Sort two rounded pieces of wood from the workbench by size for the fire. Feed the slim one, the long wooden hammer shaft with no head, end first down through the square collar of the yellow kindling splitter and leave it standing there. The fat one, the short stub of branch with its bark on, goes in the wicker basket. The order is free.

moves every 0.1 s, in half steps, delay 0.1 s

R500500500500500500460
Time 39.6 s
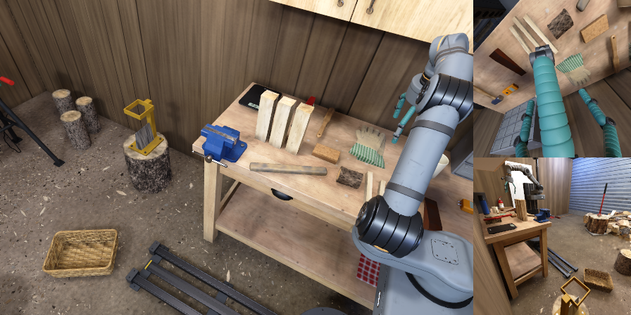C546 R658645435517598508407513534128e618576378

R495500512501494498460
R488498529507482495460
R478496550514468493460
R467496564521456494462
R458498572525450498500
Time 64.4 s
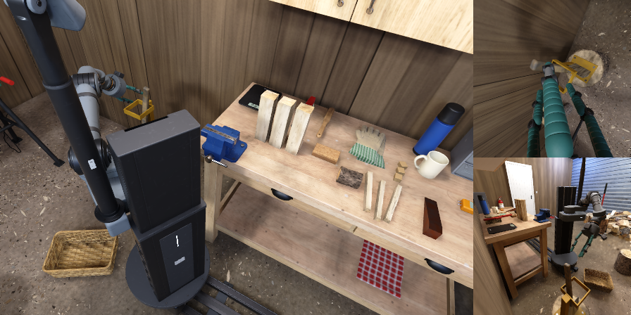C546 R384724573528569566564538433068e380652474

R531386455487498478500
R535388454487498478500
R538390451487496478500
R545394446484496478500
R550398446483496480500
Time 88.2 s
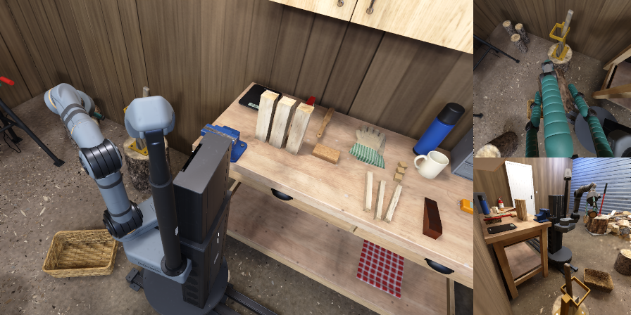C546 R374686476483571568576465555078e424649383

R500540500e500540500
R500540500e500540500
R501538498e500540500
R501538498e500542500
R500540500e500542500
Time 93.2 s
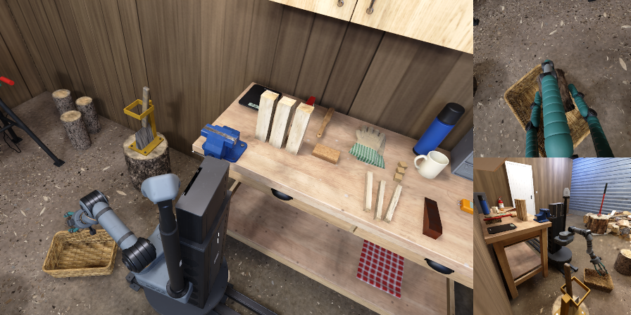C546 R308865457434571526499465594078e378757420

R463608457500484500500
R471608466500488500500
R480608474502490501500
R486608482500492500500
R494604489e504608495
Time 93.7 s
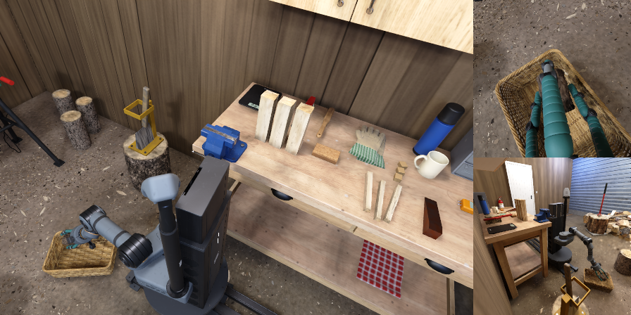C546 R300894447432571518487465593078e369785420

R497598495
R500586497
R502570501
R500552500
R500534500
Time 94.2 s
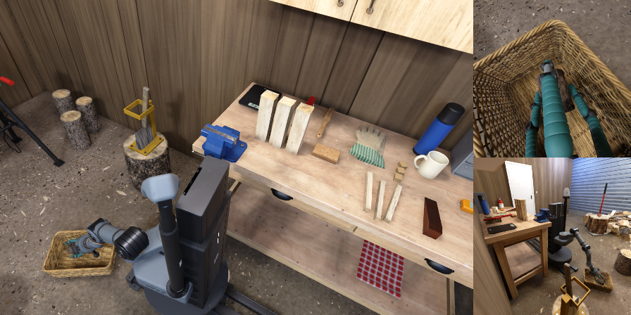C546 R299919446432571517486465593078e371814420

R500516500
hold
hold
hold
R500500500
R500504500
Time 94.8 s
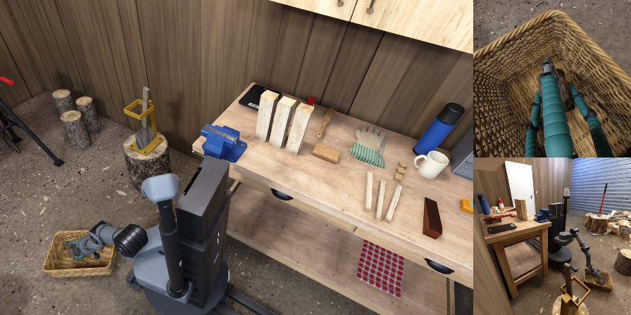C546 R299921446432571517486465593078e372816420

R500508500
R502510501
R502510501
R500510500502498501500
R499510502
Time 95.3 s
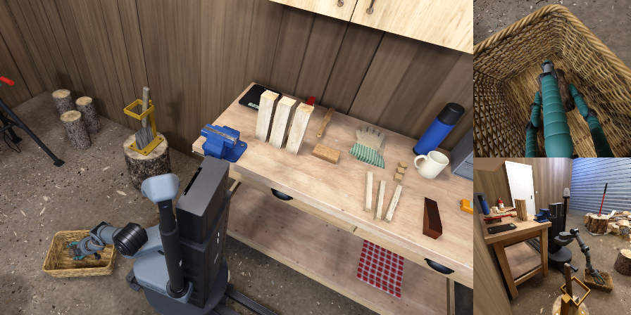C546 R299923446431571517486465593078e372818420

R500510500
R500508500
R503510500
R500510500
R500500500
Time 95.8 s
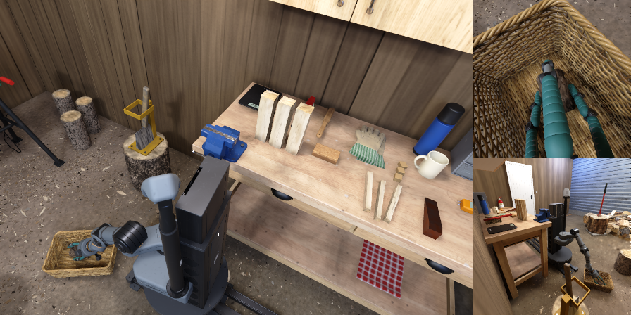C546 R299926446431570517486464592078e374822420

hold
hold
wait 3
R500500500500500500526
hold
R502500501
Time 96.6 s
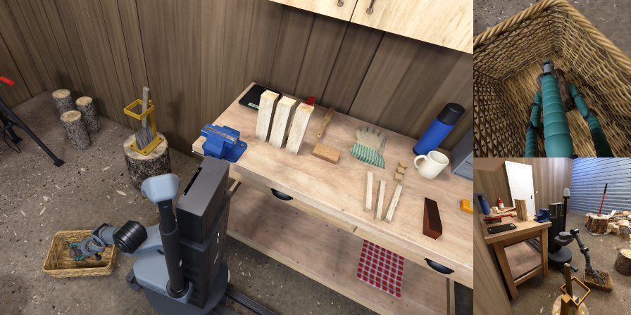C546 R299926446431570517486464592081e374822420

hold
hold
hold
hold
R504488498
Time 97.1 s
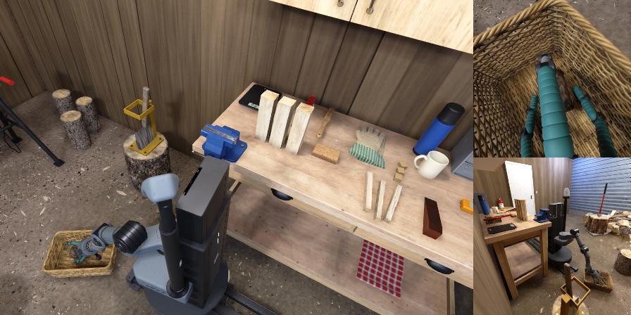C546 R299926447431571517486464592104e374822420

R508472497
R512448495
R520434496
R520418496
R518412497
